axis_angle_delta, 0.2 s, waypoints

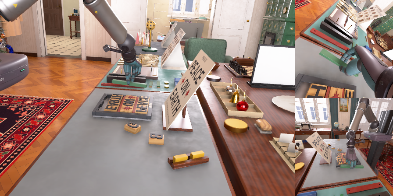R 497 428 76, 0 1 -100, 18 98 1, 16, tips 15 32 124, 23 63 125, 6 63 125, -10 41 58, -21 40 52. Base. Camera 624 -710 434, -3 93 -36, 100 5 5

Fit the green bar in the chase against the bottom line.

position: -2.6 -5.1 0.3; rotation: 0.00 0.00 -1.00 24.5; gripper: 0.2; thumb: 0.1 1.1 -0.3; index: -0.1 -0.6 -0.2; middle: 0.0 -0.5 -0.2; ring: 0.0 0.0 -0.1; little: 0.0 0.1 -0.1
base: 0.0 0.0 0.0
